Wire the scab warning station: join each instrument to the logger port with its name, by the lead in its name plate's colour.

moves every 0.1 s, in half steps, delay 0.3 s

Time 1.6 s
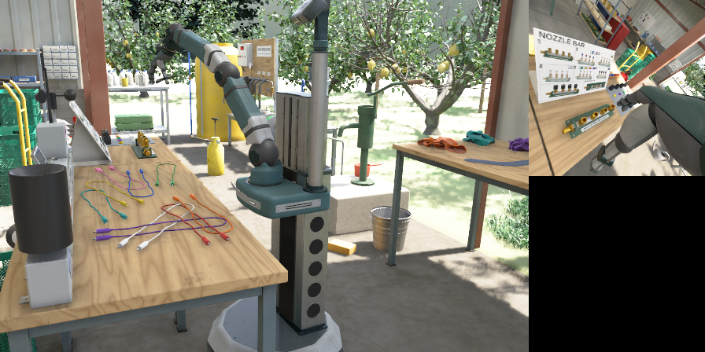C515 R382533778500600500425500567096t515488623i521606624m504606625e464523709

hold
Rm500498500
Ri498500500m500481499
Ri496500500m500456485
Ri495500500m501445462
Rm502459456
Ri498500500
Rm501496487
Rm501499493
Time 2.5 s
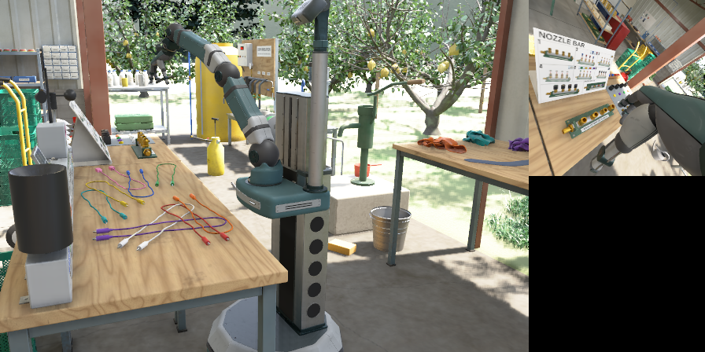C515 R382533778500600500425500567076t515488623i517605624m505553600e464523709

Rm500500495
R500496500
R500488500e500488500
R500476500e501472498
R500462500e501458498
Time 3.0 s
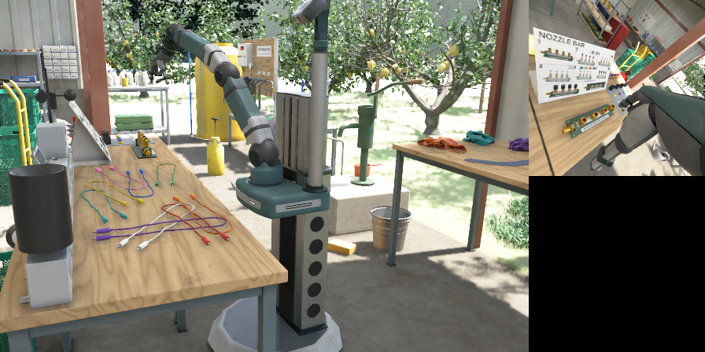C515 R382533778500600500425500567072t515488623i516605624m506544575e464523709

R500452500e499458502
R500444500e493462507
R500446500e494462506
R500454500e499458502
R500458500e500456500
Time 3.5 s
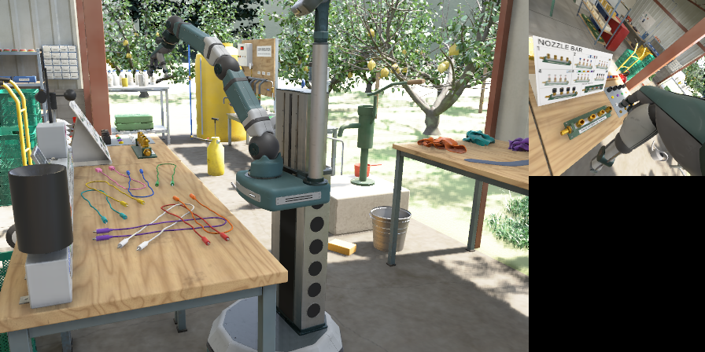C515 R382525778500600500425500567072t515488623i516605624m506544574e464517710

R500456500e500456500
R500456500e500456500
R500456500e500456500
R500456500e500456500
R500456500e500456500
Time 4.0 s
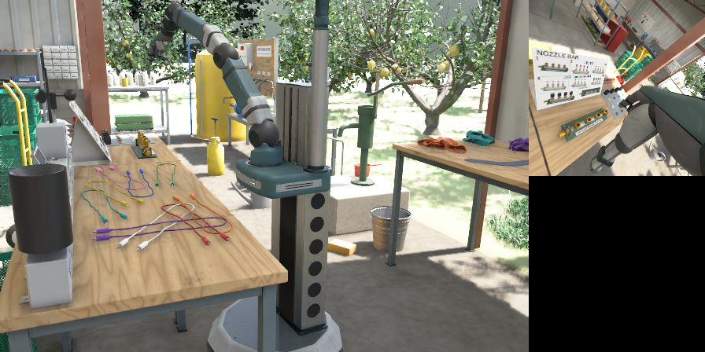C515 R382512778500600500425500567072t515488623i516605624m506544574e463506710

R500458500e501456498
R500456500e500456500
R500456500e501454498
R500456500e501454498
R500458500e501454498
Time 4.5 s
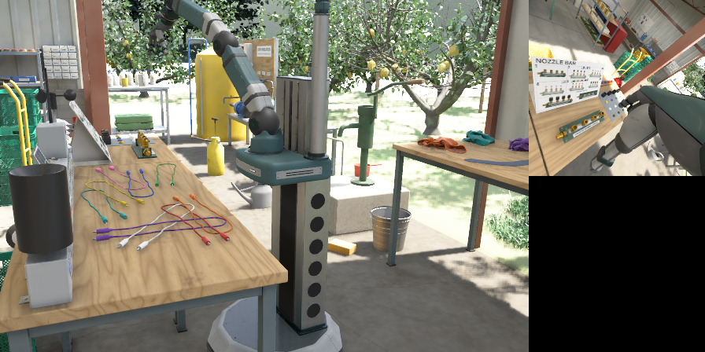C515 R382501778500600500425500567072t515488623i516605624m506544574e463495710

R500462500e505450496
R500474500e508454491
Re506474494
R501496498
hold
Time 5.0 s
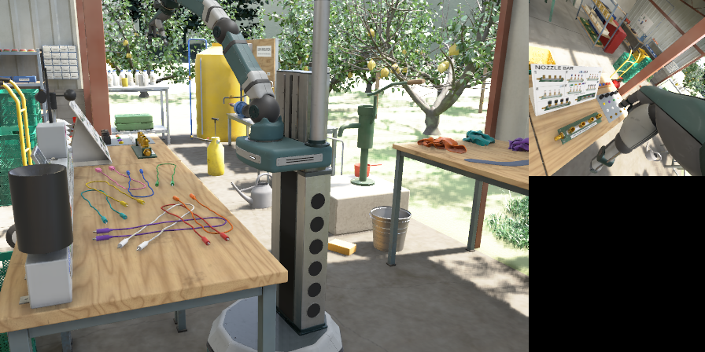C515 R382491778500600500425500567072t515488623i516605624m506544574e463483710

hold
hold
R473518483500494500500t500503501i500497501
R447540463500488500500t500512501i499489501
R431556445500484500500t500511501i500489501
R430558438500484500500t500512500i500487496
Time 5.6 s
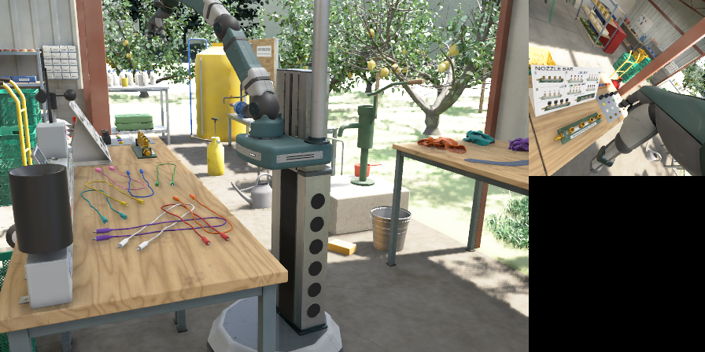C515 R382490778500600500425500567072t515488623i516605624m506544574e464480709

R434560433500484500500t500509495i500488489
R435562431500484500500t500511489i501486483
R438562426500484500500t501512483i501489486
R443562422499484502500t501510486i501490493
R448562419499484502500t501512492i501490499
